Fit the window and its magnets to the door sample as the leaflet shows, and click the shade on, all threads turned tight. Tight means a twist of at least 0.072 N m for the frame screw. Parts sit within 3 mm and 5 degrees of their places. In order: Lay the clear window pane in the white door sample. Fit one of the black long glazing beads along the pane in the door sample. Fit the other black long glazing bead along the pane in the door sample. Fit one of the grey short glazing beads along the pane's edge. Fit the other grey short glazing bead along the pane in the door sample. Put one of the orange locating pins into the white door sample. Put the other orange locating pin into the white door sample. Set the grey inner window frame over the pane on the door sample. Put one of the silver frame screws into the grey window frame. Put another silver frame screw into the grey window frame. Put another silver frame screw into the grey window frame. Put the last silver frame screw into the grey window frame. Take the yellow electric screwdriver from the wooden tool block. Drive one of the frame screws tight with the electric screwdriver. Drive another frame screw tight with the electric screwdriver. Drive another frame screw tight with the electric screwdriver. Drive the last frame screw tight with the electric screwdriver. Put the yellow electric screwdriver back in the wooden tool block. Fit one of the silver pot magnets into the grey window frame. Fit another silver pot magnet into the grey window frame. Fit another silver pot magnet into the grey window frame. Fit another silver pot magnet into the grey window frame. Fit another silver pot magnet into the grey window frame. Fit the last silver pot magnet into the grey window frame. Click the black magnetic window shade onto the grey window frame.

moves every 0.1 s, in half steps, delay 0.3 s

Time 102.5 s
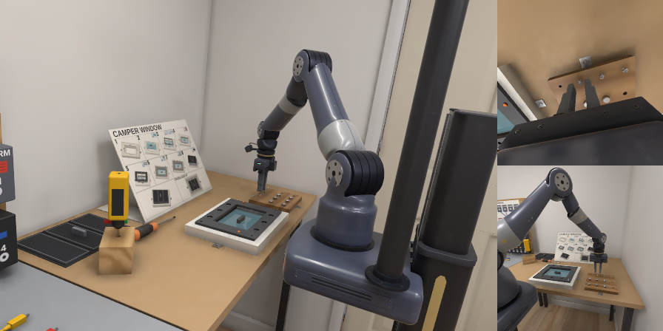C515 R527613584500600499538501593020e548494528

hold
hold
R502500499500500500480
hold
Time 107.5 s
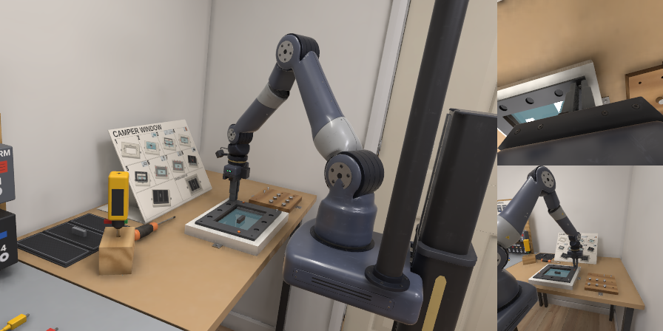C515 R501613550501600499538500592013e534487511

R500484500
R503476501
R506478508
R515484522
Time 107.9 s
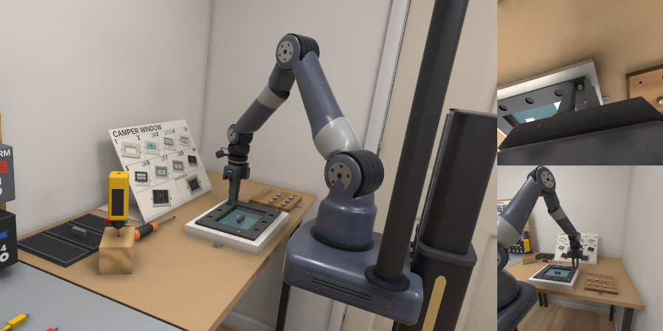C515 R501612550501600499538500592020e534486511

R528490540
R541494560
R551498575
R557498584
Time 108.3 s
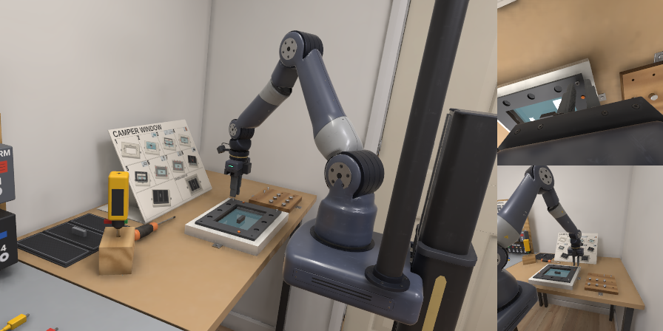C515 R503608552501600499538500593020e537485510

R559498587
R558500585
R557500584
R554504583
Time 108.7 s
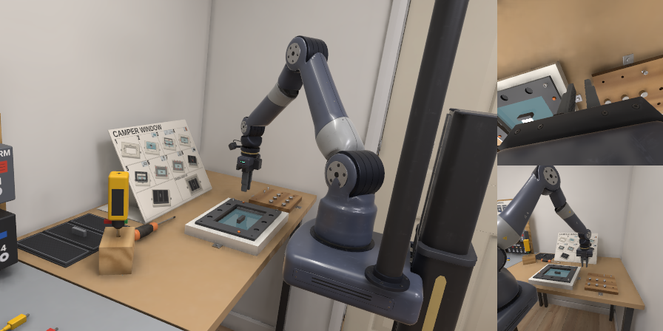C515 R513607567500600499538501592020e542487518

R550510574
R538514555
R523516533
R512514514
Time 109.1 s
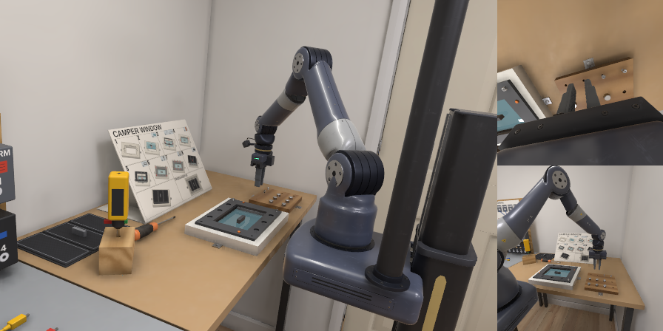C515 R525608586500600499538501593020e549493527

hold
hold
hold
R499510498
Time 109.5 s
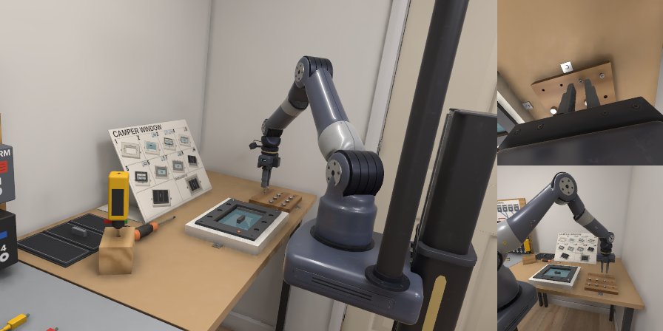C515 R531611594500600499538501593020e551498533

R499520498499502498500
R499522498
R501518497500500500500
R502512499
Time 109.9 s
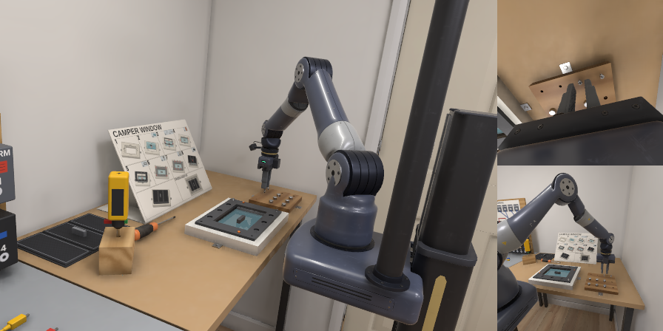C515 R531613594500600499538501592020e551499533

hold
hold
R501498497500500500480
hold
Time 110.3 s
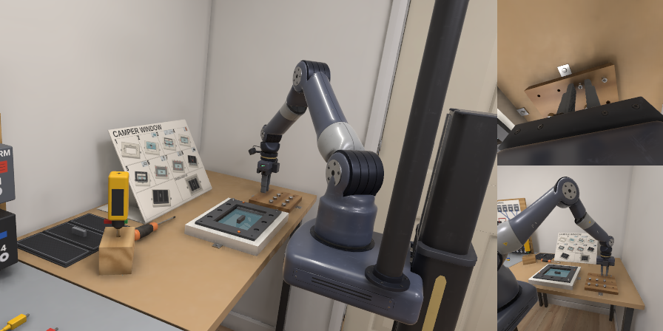C515 R531617594501600499539501592020e550501535

hold
R500498500
hold
hold
